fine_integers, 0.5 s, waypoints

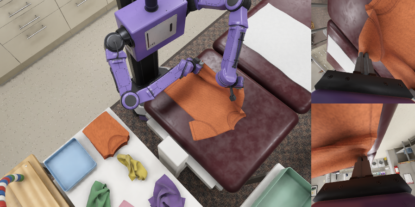R 304 161 830, -11 76 -64, -99 -14 0, 4. L 566 193 907, 16 55 -82, -71 -51 -49, 4. Base. Camera 802 -470 2024, -34 20 -92, 58 82 -4
30409,16059,82983,-18315,15978,8586,394,56601,19309,90709,-23044,10394,1097,410,0,0,0

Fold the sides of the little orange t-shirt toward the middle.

29913,18126,82983,-18312,15981,8592,0,56050,23376,90309,-23036,10392,1093,562,-24,-1,3
